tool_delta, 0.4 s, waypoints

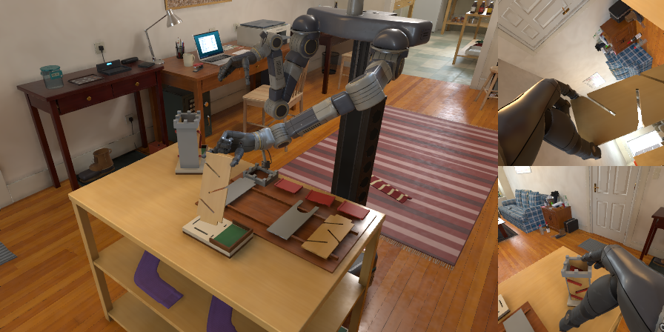R -62 449 1483, -24 73 -63, -97 -13 22, 96, tips 15 -12 123, 21 106 124, 4 106 125, -13 107 122, -28 104 102. L -93 544 984, -45 2 -89, 89 4 -45, 59, tips 15 5 125, 15 -94 126, 7 -45 62, -10 -43 56, -22 -42 51. Base. Camera 839, 0 50 87, 100 0 0

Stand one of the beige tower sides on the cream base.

R500500501 L541460464525496503484t501473502i501528500m500500500r500501501l500500500 B500500500
